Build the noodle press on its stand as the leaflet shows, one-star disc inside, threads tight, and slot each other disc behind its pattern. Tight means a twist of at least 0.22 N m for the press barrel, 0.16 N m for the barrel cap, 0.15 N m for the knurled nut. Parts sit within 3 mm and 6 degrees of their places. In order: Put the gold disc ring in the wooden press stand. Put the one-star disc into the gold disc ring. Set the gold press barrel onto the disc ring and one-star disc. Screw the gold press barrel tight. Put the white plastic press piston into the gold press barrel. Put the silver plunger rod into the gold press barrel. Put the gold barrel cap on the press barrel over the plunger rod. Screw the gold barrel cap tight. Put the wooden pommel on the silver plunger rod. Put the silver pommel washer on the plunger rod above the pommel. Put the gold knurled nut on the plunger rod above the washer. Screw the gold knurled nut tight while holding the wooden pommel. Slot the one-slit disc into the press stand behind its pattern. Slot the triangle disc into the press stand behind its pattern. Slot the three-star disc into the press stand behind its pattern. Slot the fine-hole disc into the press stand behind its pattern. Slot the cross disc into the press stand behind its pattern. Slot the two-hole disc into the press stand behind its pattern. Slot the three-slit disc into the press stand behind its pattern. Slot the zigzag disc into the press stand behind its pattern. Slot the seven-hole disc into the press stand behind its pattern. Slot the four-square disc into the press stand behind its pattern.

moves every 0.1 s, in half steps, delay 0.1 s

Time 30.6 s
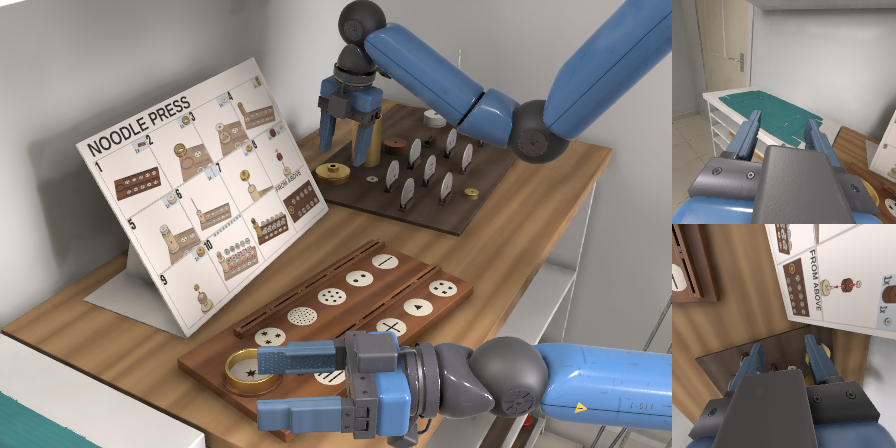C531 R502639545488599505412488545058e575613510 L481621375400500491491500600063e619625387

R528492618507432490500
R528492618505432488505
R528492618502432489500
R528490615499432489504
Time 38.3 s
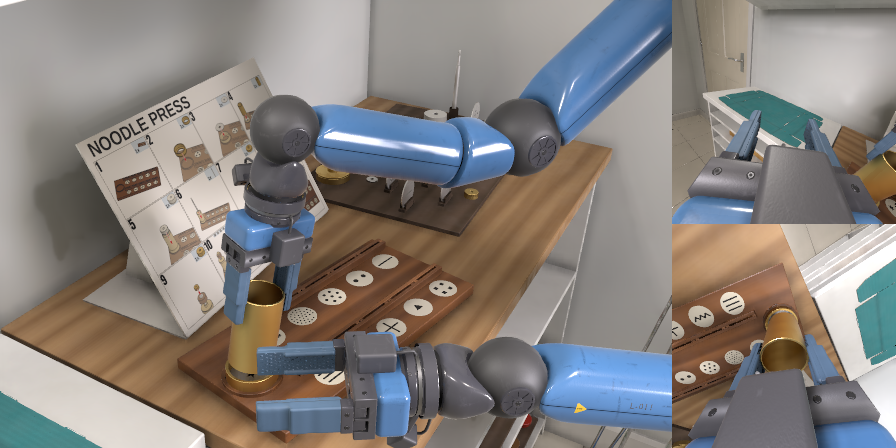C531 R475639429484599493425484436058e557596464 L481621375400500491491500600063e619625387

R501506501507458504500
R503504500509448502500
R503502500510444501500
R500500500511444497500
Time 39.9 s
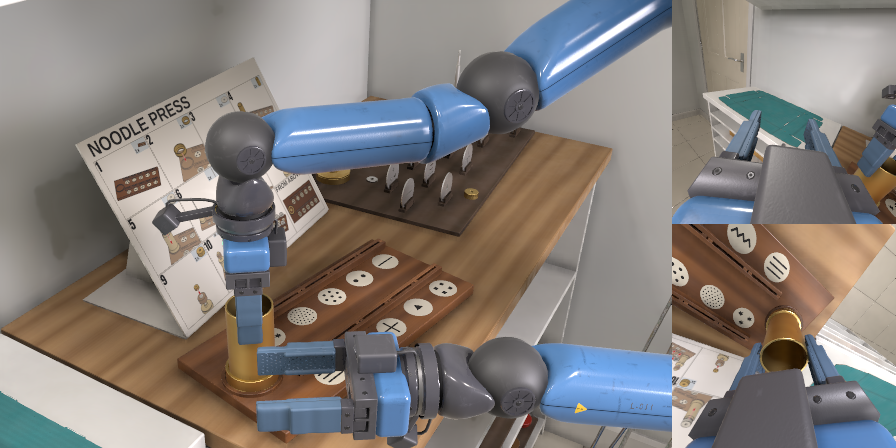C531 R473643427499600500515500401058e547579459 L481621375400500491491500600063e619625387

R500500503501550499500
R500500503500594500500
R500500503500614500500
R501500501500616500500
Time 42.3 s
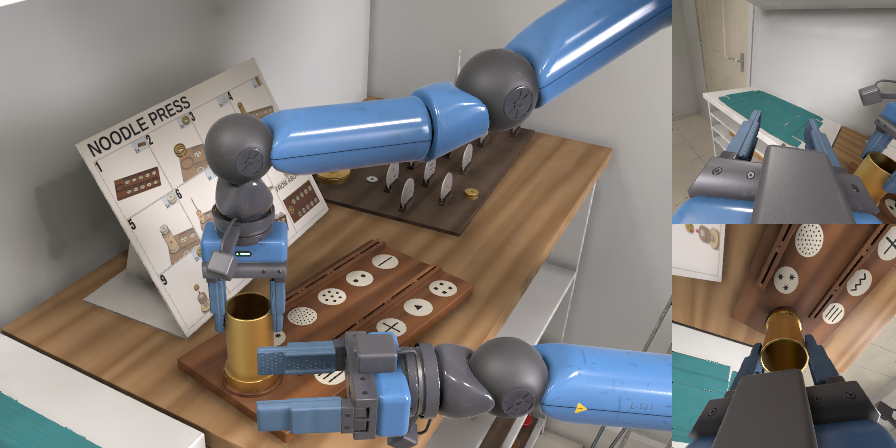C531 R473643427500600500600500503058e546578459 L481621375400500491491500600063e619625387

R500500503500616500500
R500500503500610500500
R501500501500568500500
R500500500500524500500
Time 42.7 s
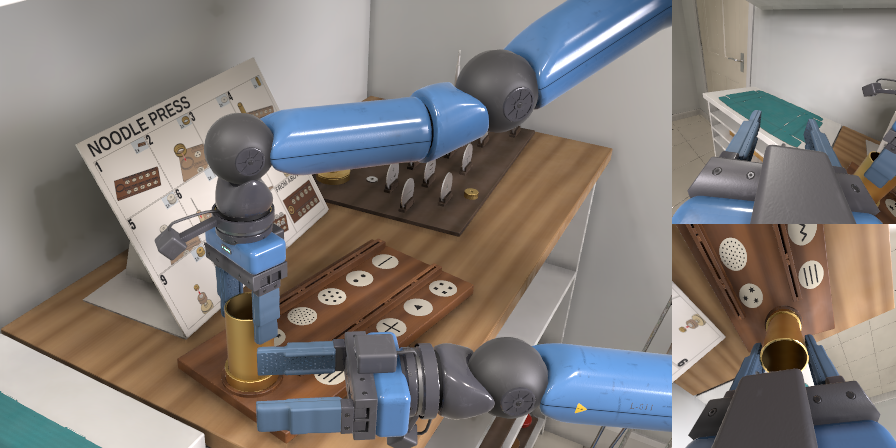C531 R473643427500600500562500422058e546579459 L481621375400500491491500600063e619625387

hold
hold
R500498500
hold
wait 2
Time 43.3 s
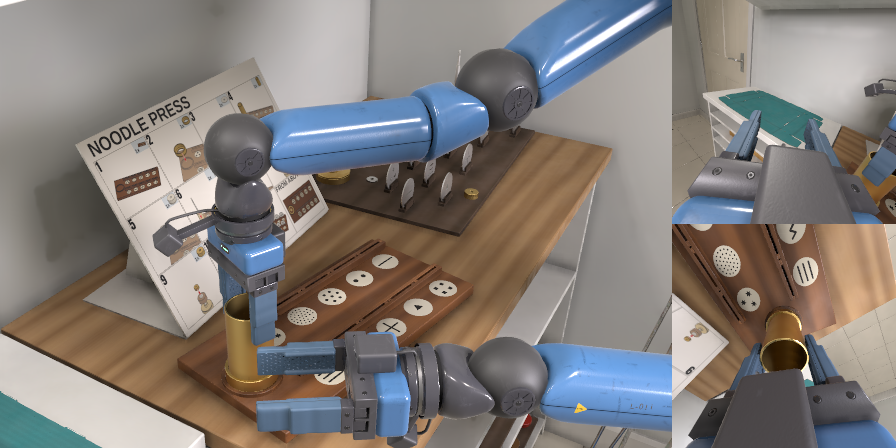C531 R473643427500600500559500419058e546578459 L481621375400500491491500600063e619625387

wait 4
R500496500500500500510
R500498500500500500509
hold
hold
hold
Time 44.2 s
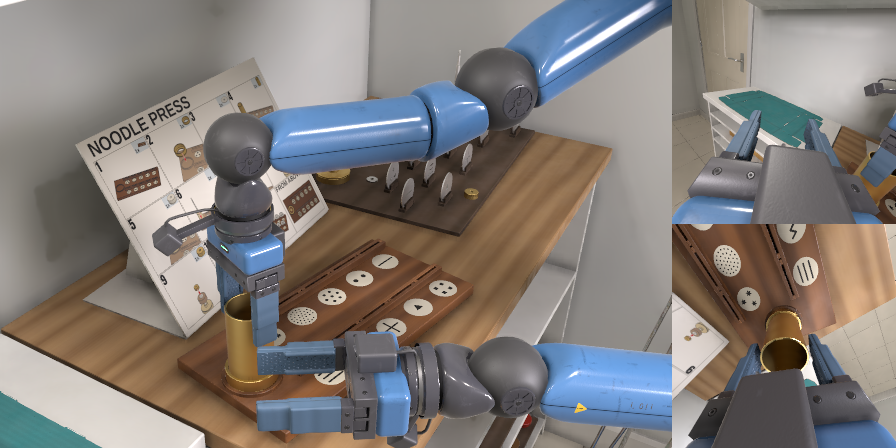C531 R473643427500600500559500419067e546578459 L481621375400500491491500600063e619625387

R501500501500470500500
R501500501500424500500
R501500501500394500500
R501500501500384500500
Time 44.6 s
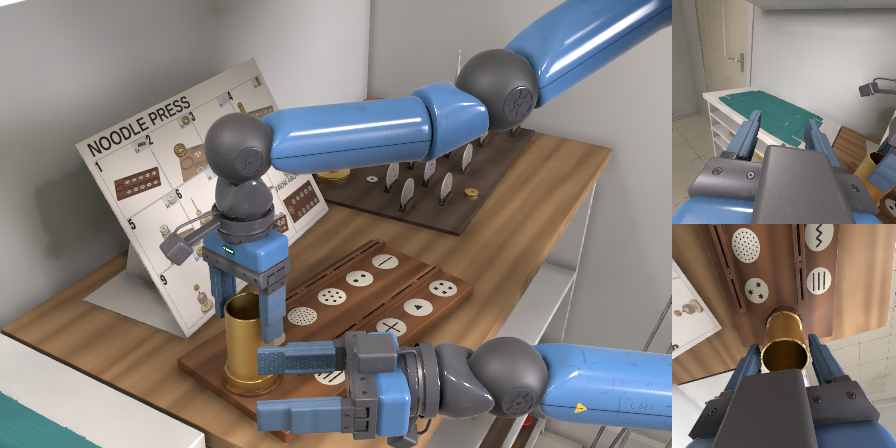C531 R473643427500600500585500447067e546579459 L481621375400500491491500600063e619625387

R501500501500382500500
R500500500500384500500
R500500500500382500500
R500500500500382500500
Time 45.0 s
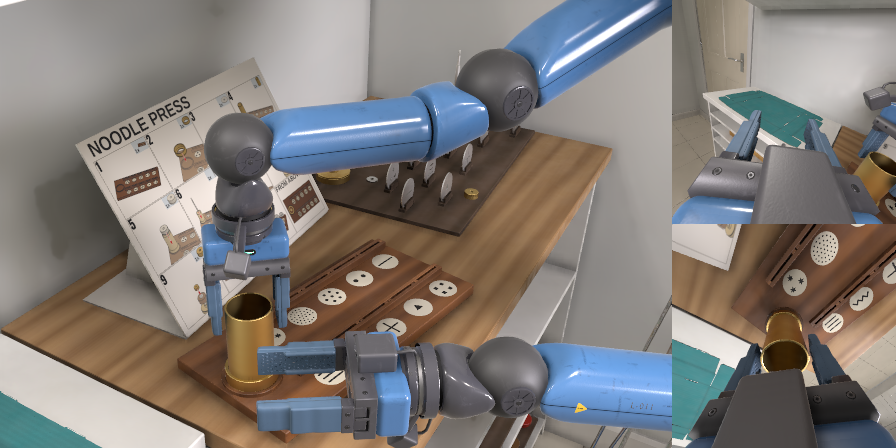C531 R473643428500600500595500532067e546579459 L481621375400500491491500600063e619625387

R500500500500382500500
R500498500500382500500
R503498500500382500500
R503498500500382500500
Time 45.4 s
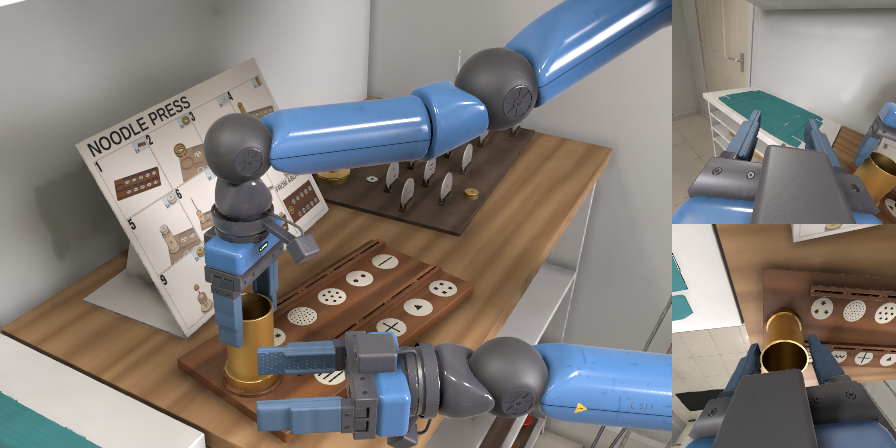C531 R473643428500600500544500590067e546578459 L481621375400500491491500600063e619625387

R500500500500382500500
R500500500500384500500
R500500500500382500500
R500500500500382500500
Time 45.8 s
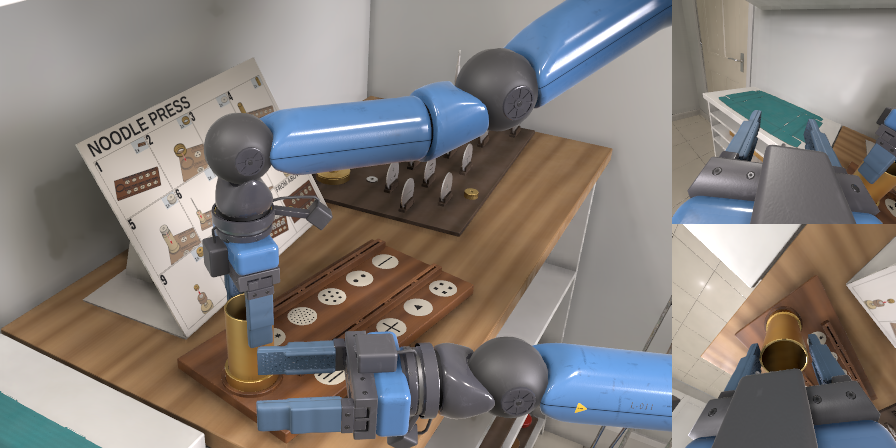C531 R473643428500600500448500585067e546578459 L481621375400500491491500600063e619625387

R500498500500382500500
R500498500500382500500
R500498500500382500500
R501500501500382500500
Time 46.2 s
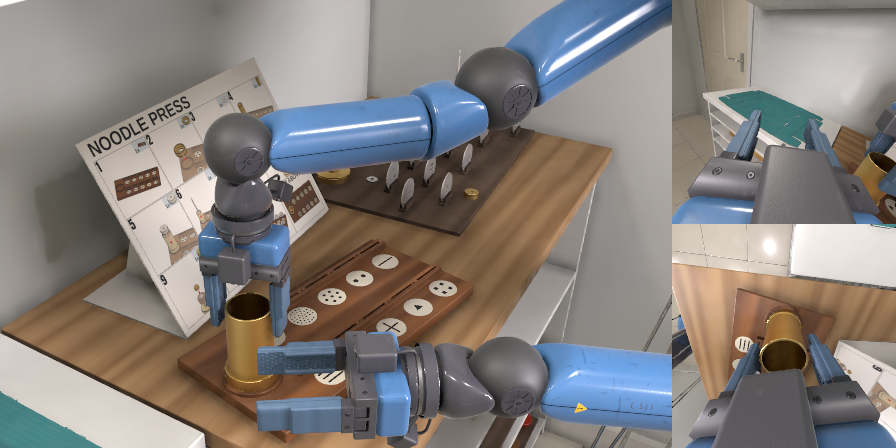C531 R473643428500600500401500512067e546578459 L481621375400500491491500600063e619625387

R501500501500382500500
R500500500500382500500
R500498500499410501478
R500500500499458501500
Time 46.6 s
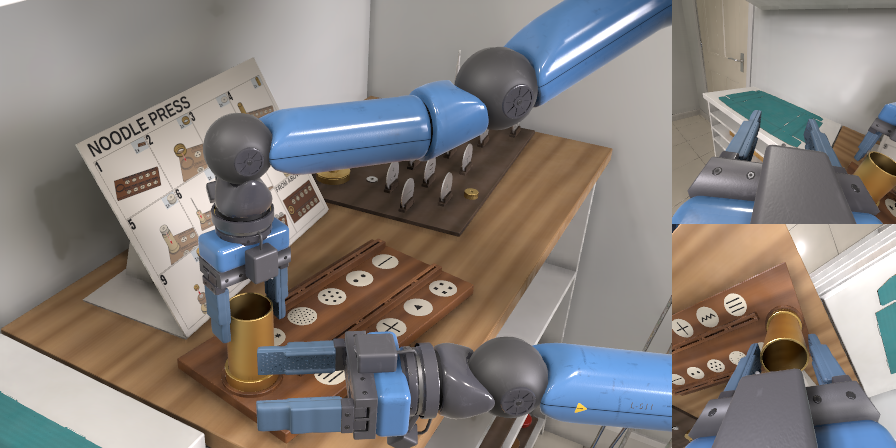C531 R473643428500600500427500432067e546578459 L481621375400500491491500600063e619625387

R500500500500490500500
hold
hold
hold
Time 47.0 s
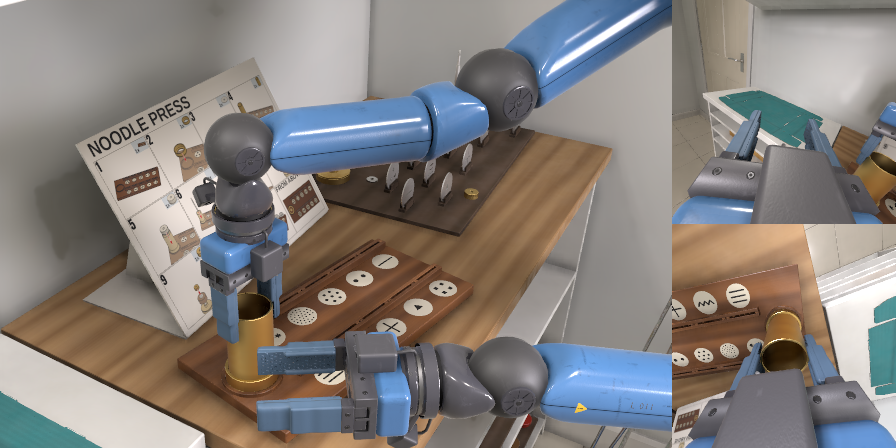C531 R473643428500600500434500425057e546578459 L481621375400500491491500600063e619625387

R501500501500526500500
R501502501500574500500
R501504501500608500500
R501504501500616500500
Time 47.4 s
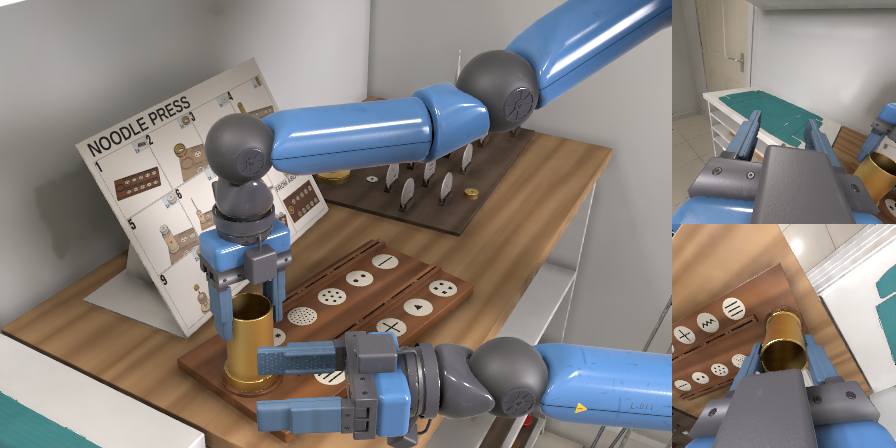C531 R473643427500600500417500444057e546579459 L481621375400500491491500600063e619625387

R501504501499618499500
R500504500499618499500
R500504500500618500500
R501504501500618500500
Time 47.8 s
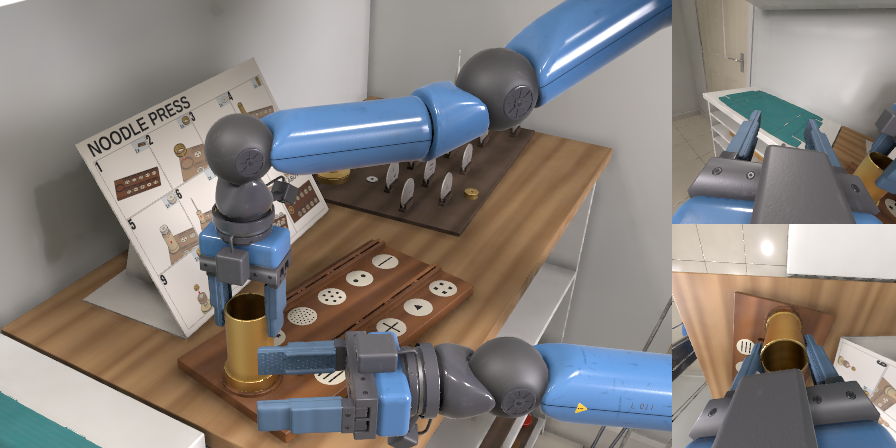C531 R473643427500600500408500540057e546578459 L481621375400500491491500600063e619625387

R501504501499618499500
R501504501500618500500
R500504500500618500500
R500504500500618500500
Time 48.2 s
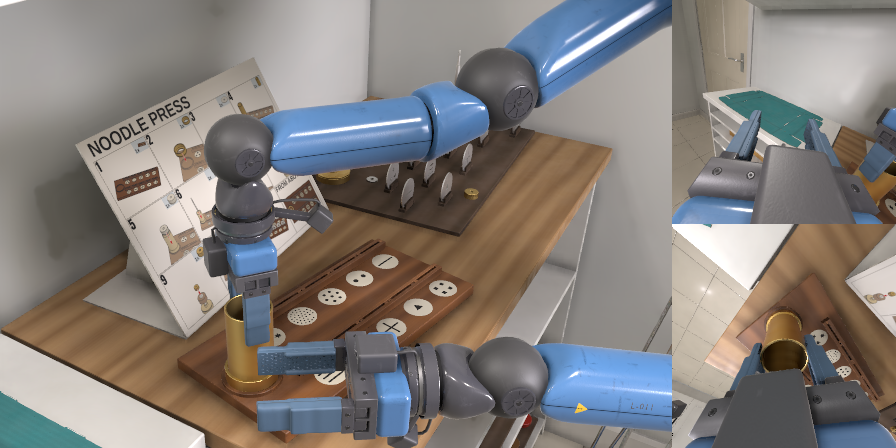C531 R473643427500600500474500597057e546578459 L481621375400500491491500600063e619625387

R501504501500618500500
R501504501500618500500
R500504503500618500500
R500504503500618500500
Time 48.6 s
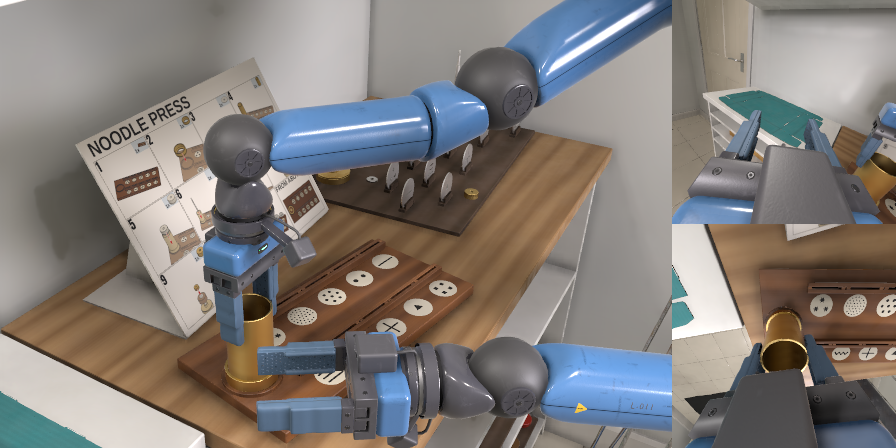C531 R473643427500600500550500587057e546578459 L481621375400500491491500600063e619625387

R500504503500618500500
R501504501500618500500
R501504501500618500500
R501504501500618500500
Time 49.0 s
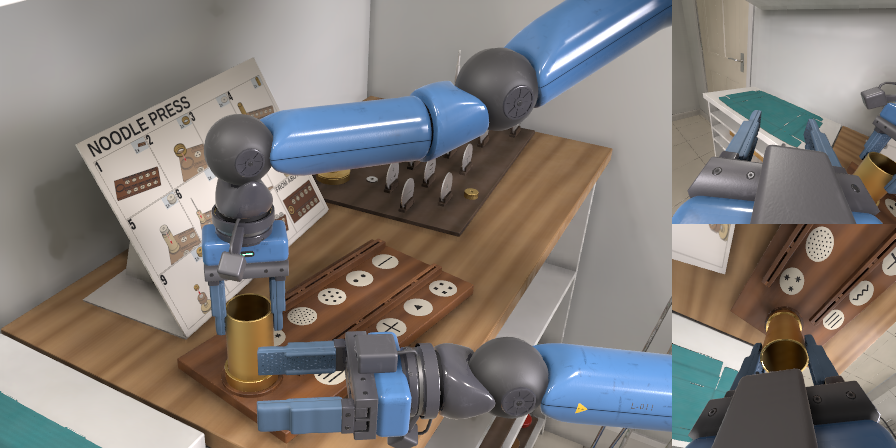C531 R473643427500600500600500504057e546578459 L481621375400500491491500600063e619625387

R501504501500618500500
R501504501500618500500
R501504501500590500500
R501504501500542500500
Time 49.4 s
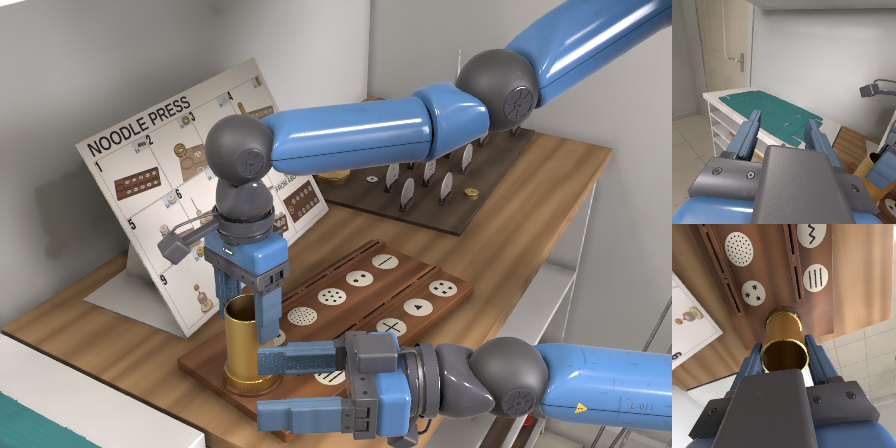C531 R473643427500600500567500426057e546579459 L481621375400500491491500600063e619625387

R501504501500512500500
hold
hold
R500500500
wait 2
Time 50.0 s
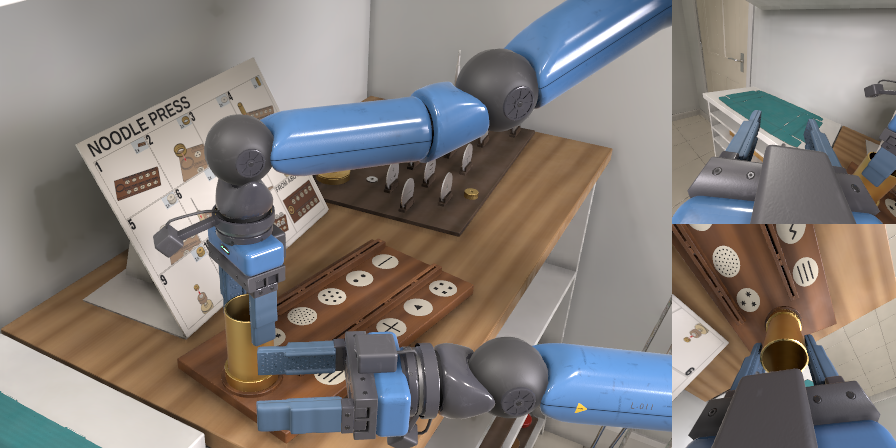C531 R473643427500600500559500419057e546579459 L481621375400500491491500600063e619625387

hold
R500500500500500500510
hold
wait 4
R501498501500482500500
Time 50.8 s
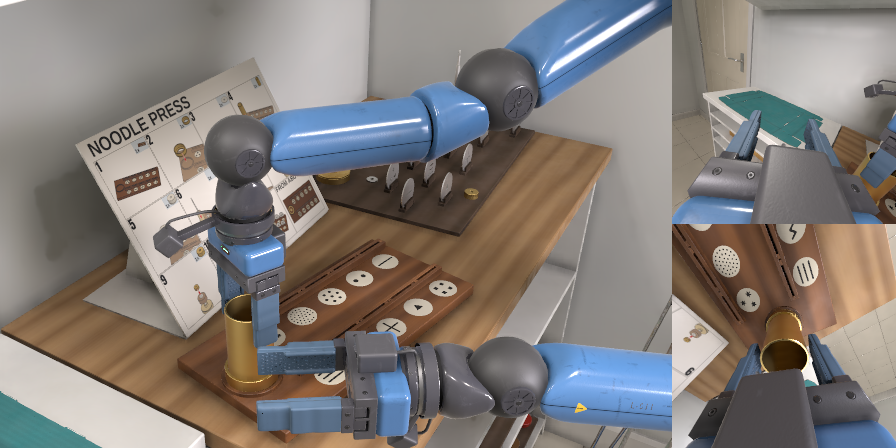C531 R473644427500600500559500419067e546578459 L481621375400500491491500600063e619625387

R501498501500438500500
R501500501500400500500
R500500500500386500500
R500498500500384500500
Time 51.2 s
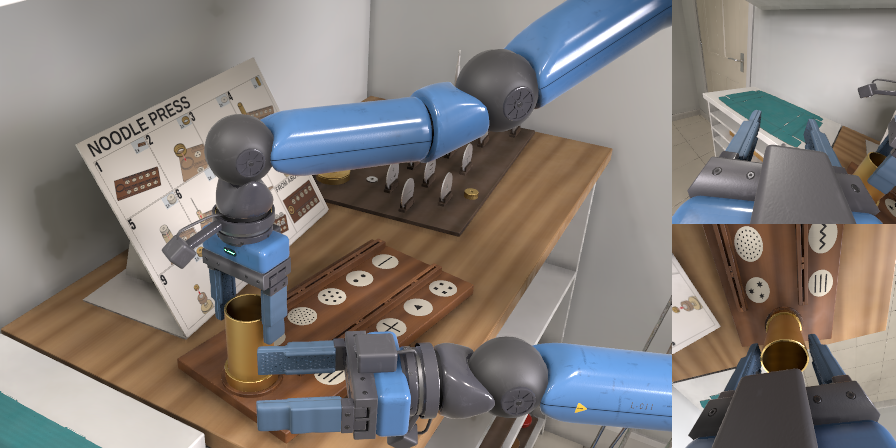C531 R473643428500600500587500450067e546579459 L481621375400500491491500600063e619625387

R500498500500382500500
R501500501500382500500
R500500500500382500500
R500500500500382500500
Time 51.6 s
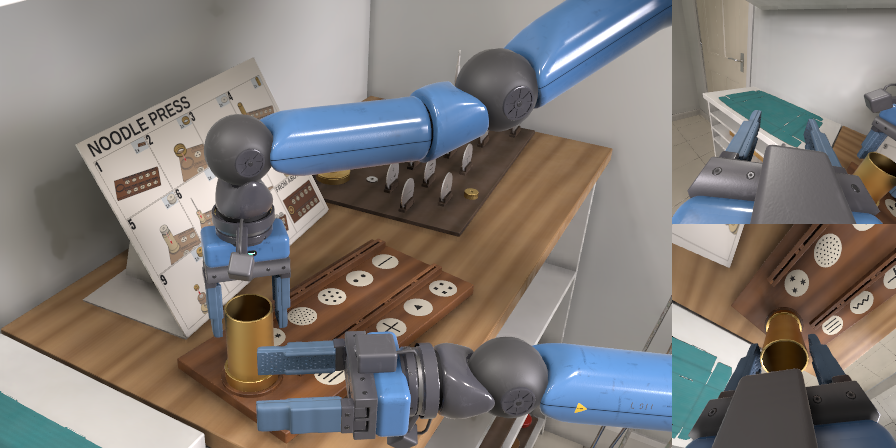C531 R473643428500600500593500536067e546579459 L481621375400500491491500600063e619625387

R500498500500382500500
R501500501500382500500
R500500500500382500500
R500500500500382500500
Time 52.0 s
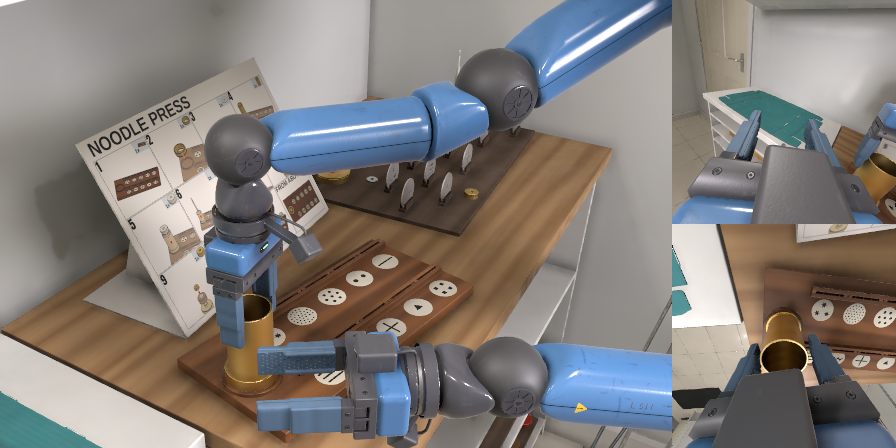C531 R473643428500600500530500596067e546579459 L481621375400500491491500600063e619625387

R500498500500382500500
R503498500500382500500
R500498500500382500500
R500500500500384500500
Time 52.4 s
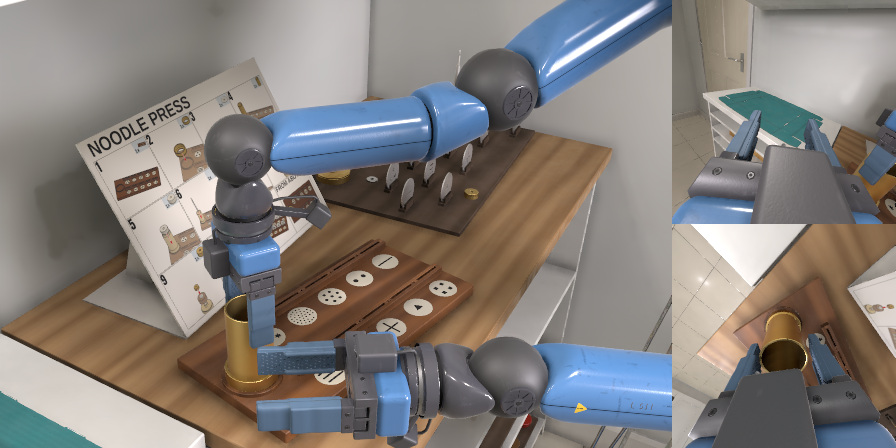C531 R473643428500600500444500583067e546579459 L481621375400500491491500600063e619625387

R500500500500384500500
R500500500500382500500
R500500500500382500500
R501500501500382500500
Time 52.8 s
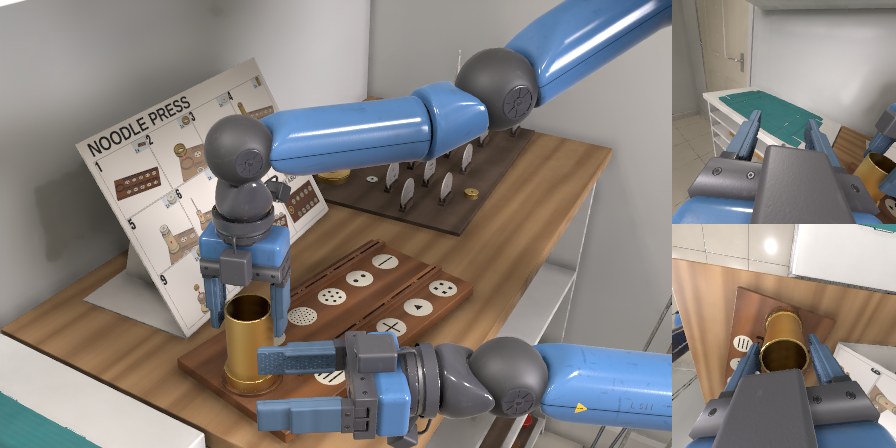C531 R473643428500600500400500508067e546578459 L481621375400500491491500600063e619625387

R500498500500382500500
R500498500500396500478
R500500500500442500500
R500500500500482500500
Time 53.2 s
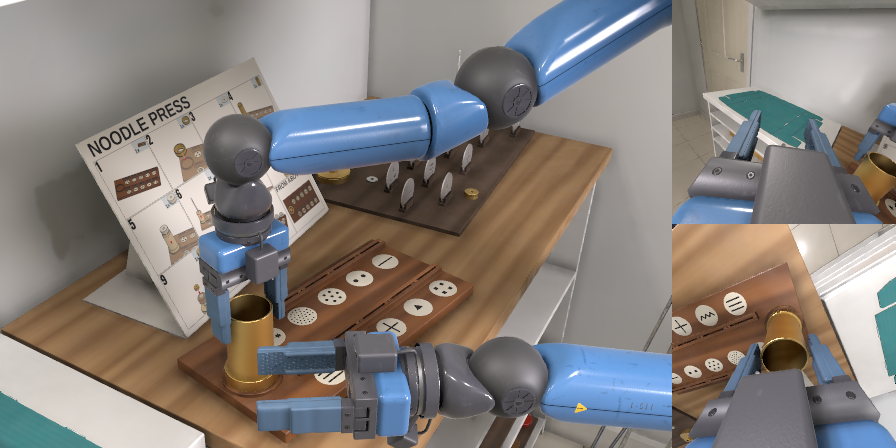C531 R473643428500600500428500430067e546578459 L481621375400500491491500600063e619625387

hold
hold
hold
R501500501499516501500
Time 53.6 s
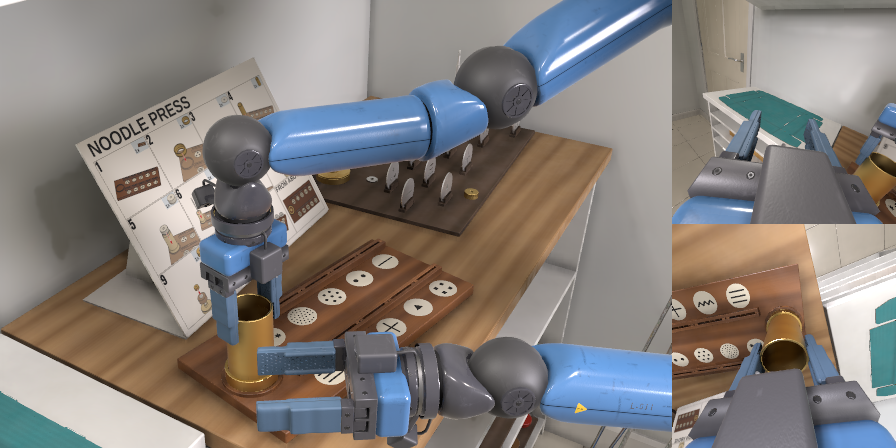C531 R473644428501600500434501425058e546578459 L481621375400500491491500600063e619625387

R501500501499560501500
R500502500500600500500
R500504500500616500500
R500502500500618500500
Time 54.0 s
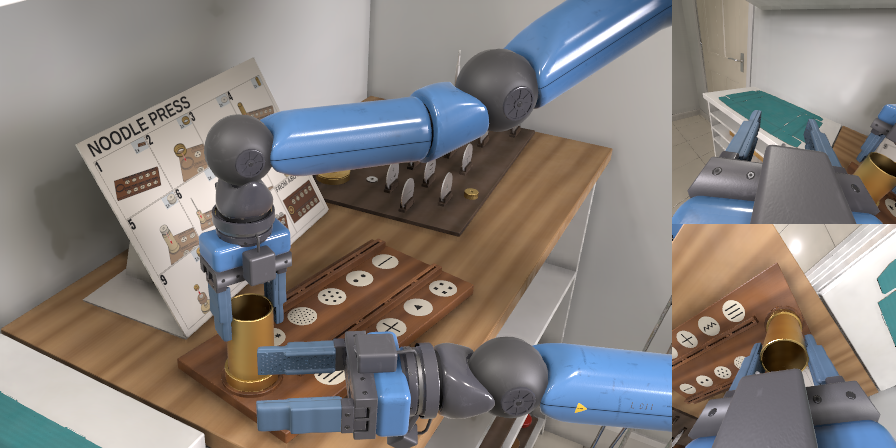C531 R473644428500600500409500458058e546578459 L481621375400500491491500600063e619625387

R500502500500618500500
R500502500500618500500
R500502500500618500500
R501502501501618501500
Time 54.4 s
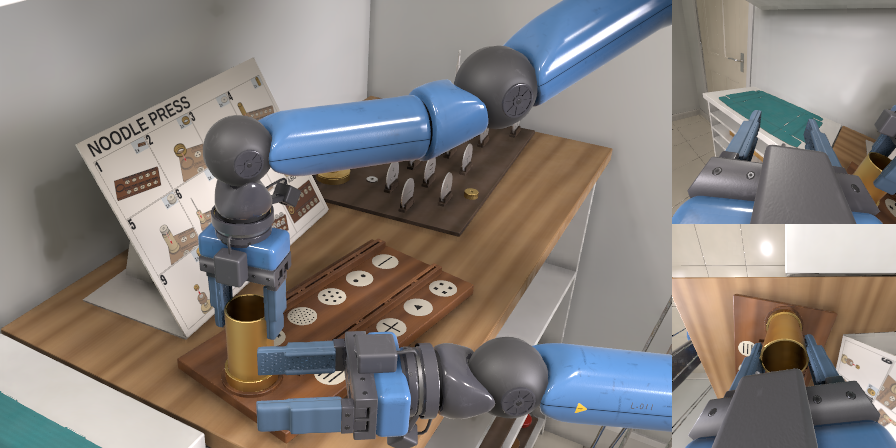C531 R473644427501600500410501544058e546578459 L481621375400500491491500600063e619625387

R501502501501616501500
R499502501500616500500
R499502501500618500500
R500502500501618501500
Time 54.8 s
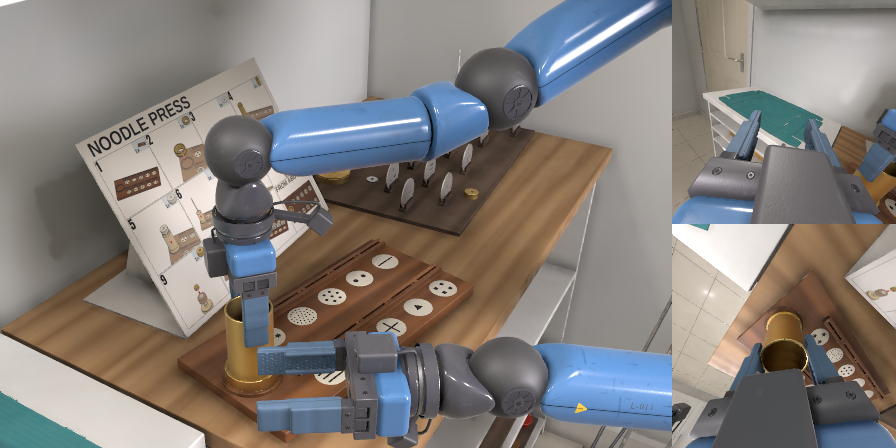C531 R473644427501600500478501598058e546578459 L481621375400500491491500600063e619625387

R500502503501618501500
R500502503500618500500
R499502501500618500500
R500502500501618499500
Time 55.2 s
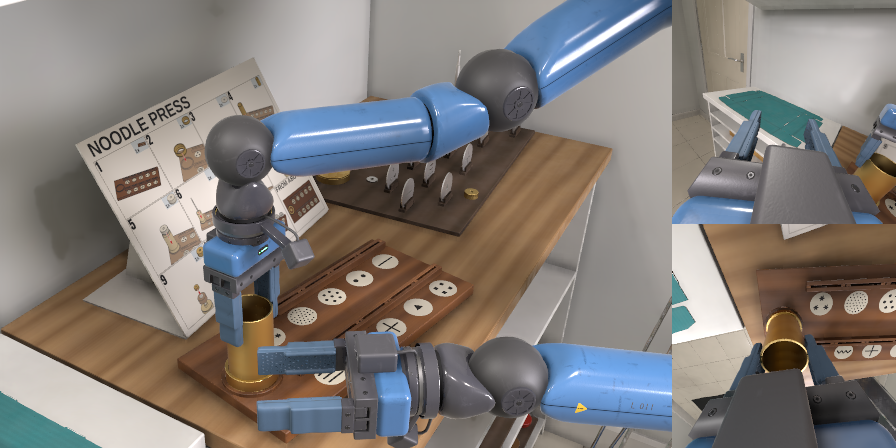C531 R473644427500600499563501578058e546579459 L481621375400500491491500600063e619625387

R501502501501618499500
R501502501501618499500
R501502501501618499500
R501502501501618499500
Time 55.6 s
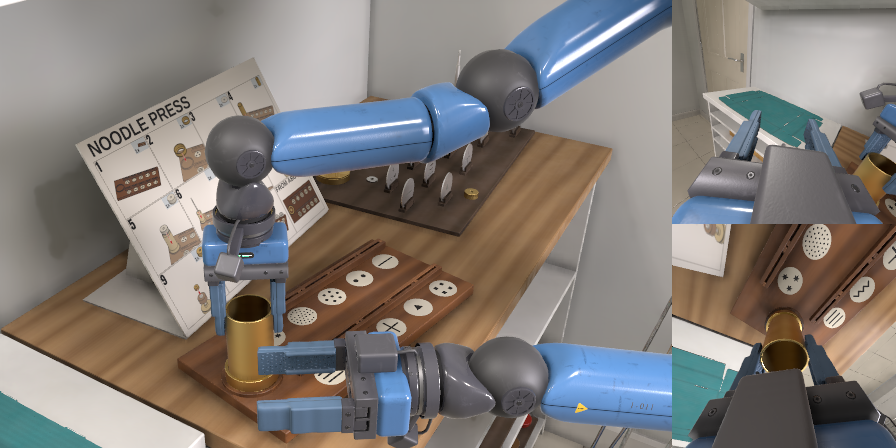C531 R473644427500600499600500500058e546579459 L481621375400500491491500600063e619625387

R501502501501618499500
R501502501500602500500
R501502501500558500500
R501502501500518497500
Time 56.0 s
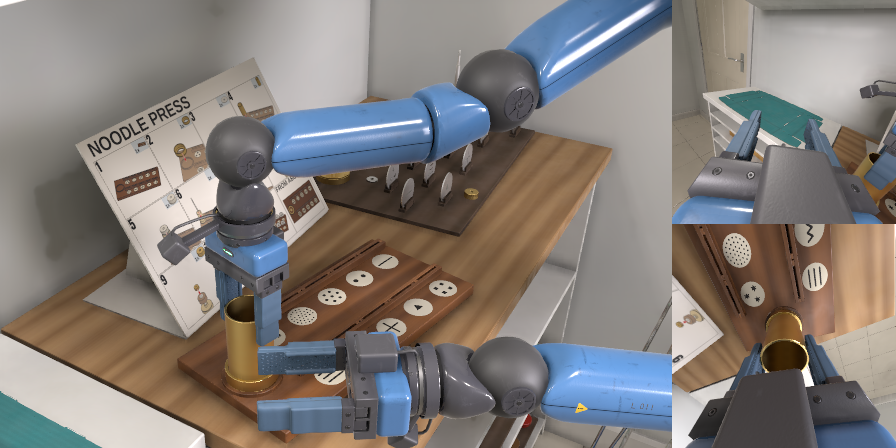C531 R473644427499600500566501425058e546579459 L481621375400500491491500600063e619625387

hold
hold
R501502501500500500510
hold
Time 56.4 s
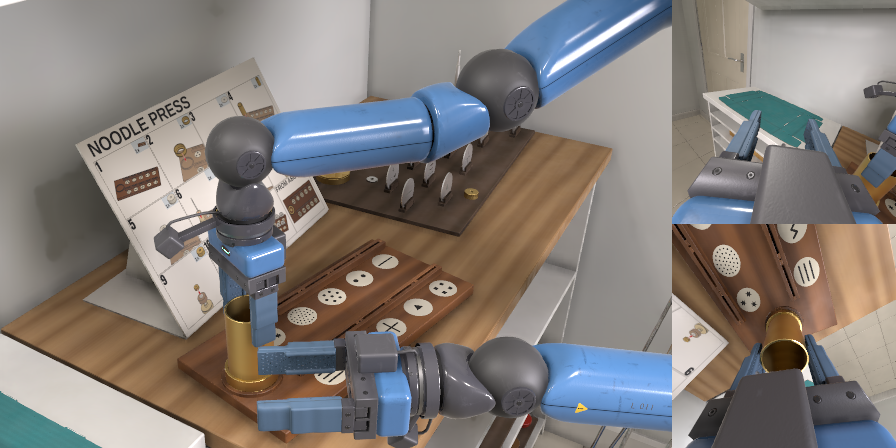C531 R473644427499600500559500419058e546579459 L481621375400500491491500600063e619625387

hold
hold
hold
hold
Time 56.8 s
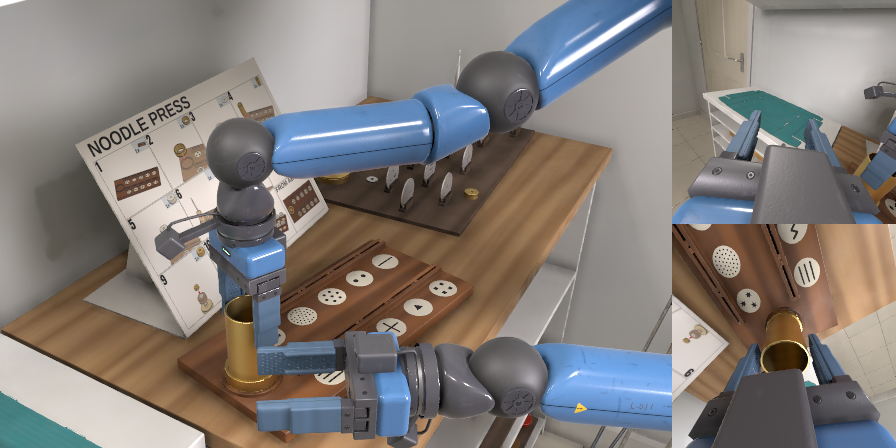C531 R473644428500600500559500419068e546579459 L481621375400500491491500600063e619625387

R501498499500484500500
R500498500500440500500
R500496500500400500500
R500496500500384500500
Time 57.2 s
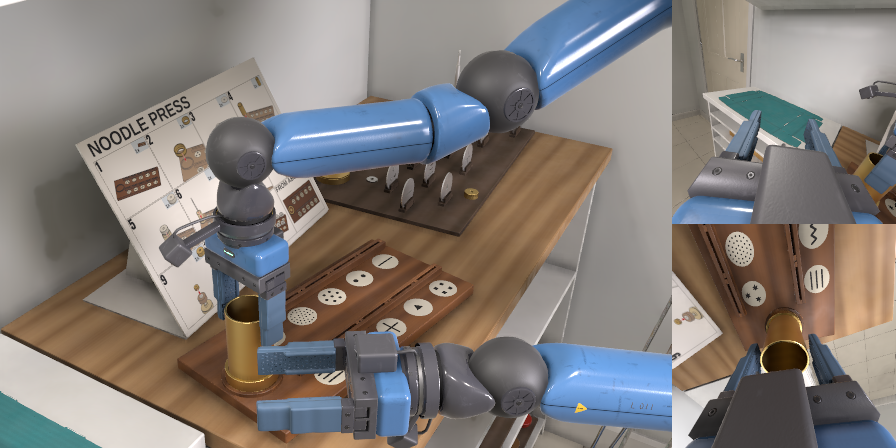C531 R473644428500600500581500441068e546579459 L481621375400500491491500600063e619625387

R500498500500382500500
R500500500500384500500
R500500500500384500500
R500500500500382500500
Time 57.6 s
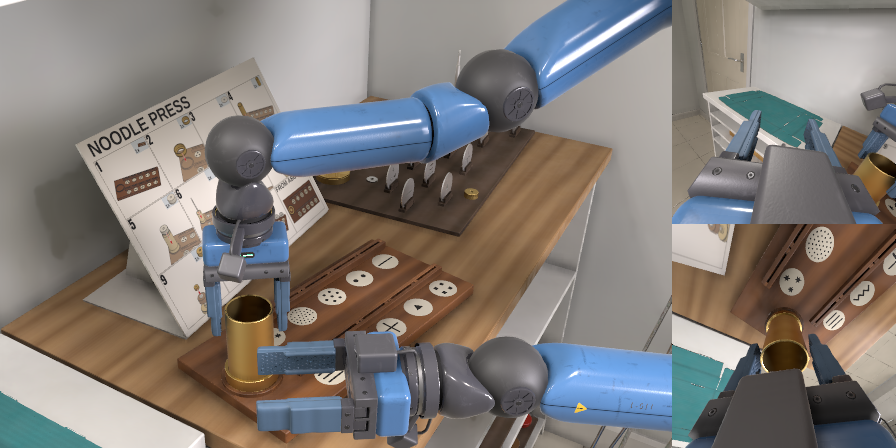C531 R473644428500600500599500515068e546579459 L481621375400500491491500600063e619625387

R500498500500382500500
R500498500500382500500
R501500501500382500500
R501500501500382500500
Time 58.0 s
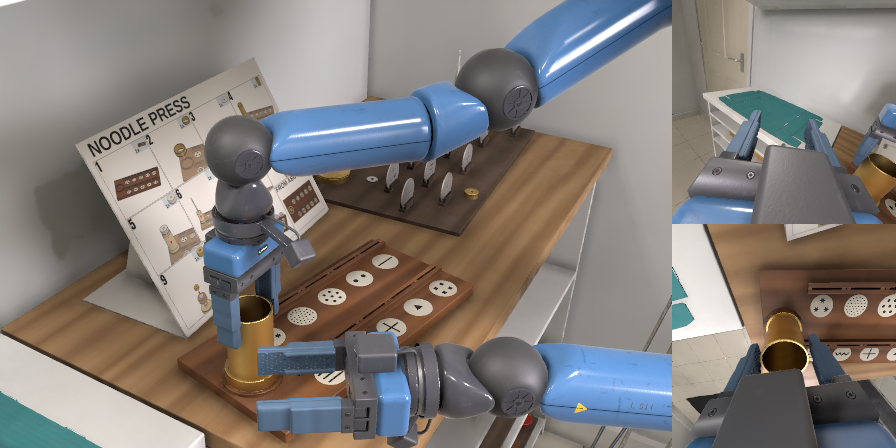C531 R473644428500600500550500586068e546578459 L481621375400500491491500600063e619625387

R500500500500382500500
R500498500500382500500
R501498499500382500500
R501500499500382500500
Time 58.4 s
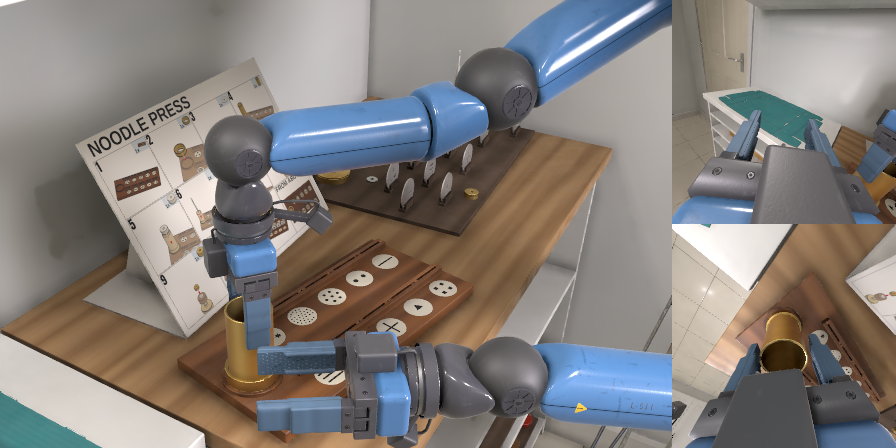C531 R473644428500600500454500589068e546578459 L481621375400500491491500600063e619625387

R500500500500382500500
R500498500500382500500
R500498500500382500500
R500500500500382500500
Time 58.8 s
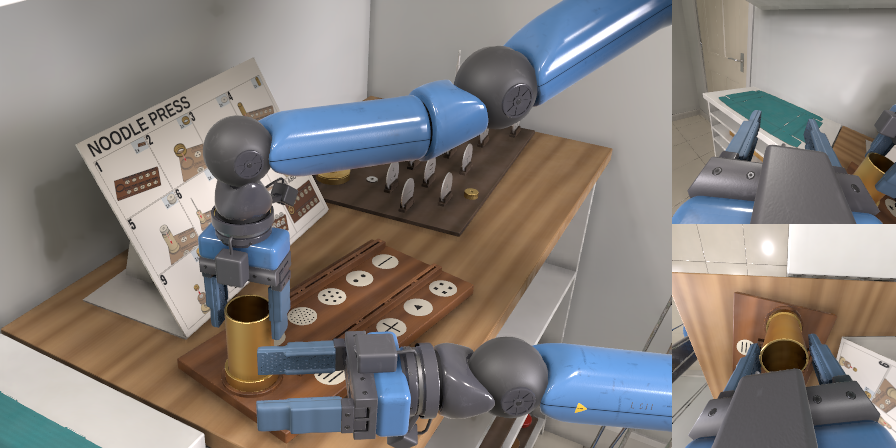C531 R473644428501600500402501519068e546578459 L481621375400500491491500600063e619625387

R500500500499382501500
R501500501499382501500
R501500501500398500477
R500498500500442500500
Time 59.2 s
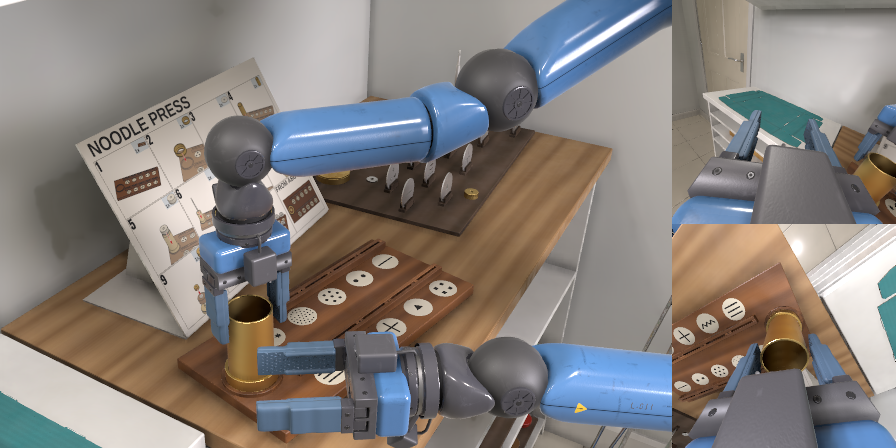C531 R473644428500600500423500436068e546579459 L481621375400500491491500600063e619625387

hold
R500500500
hold
hold
R500502500501514501500
